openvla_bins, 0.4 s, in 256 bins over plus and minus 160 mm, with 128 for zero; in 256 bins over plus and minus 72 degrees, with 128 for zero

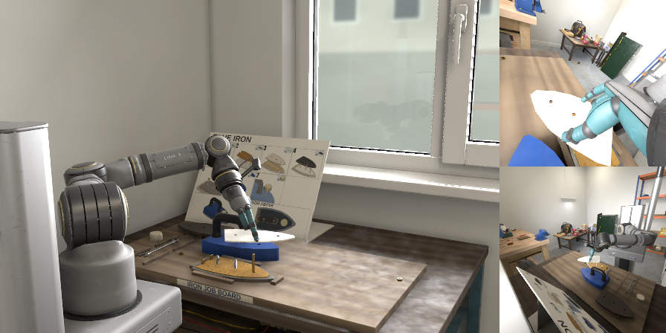R 10 149 1251, 38 90 20, 5 19 -98, 44, tips 13 0 105, 14 77 106, 5 37 54. Base. Camera 498, -1 -98 -19

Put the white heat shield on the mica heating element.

112 132 123 128 156 134 93 128 128 128 128 128 128 128 128 128 128 128 128
